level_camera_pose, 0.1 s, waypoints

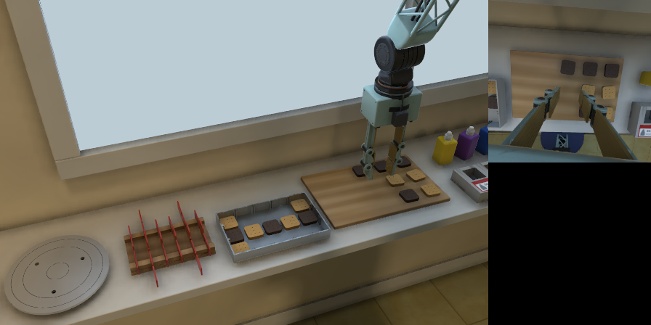R 361 793 1036, 3 100 1, 97 -3 24, 52. Camera 873, -1 60 80, 100 1 0
R590698509503600501597497524052

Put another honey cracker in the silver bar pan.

R601700512500600500597500523052
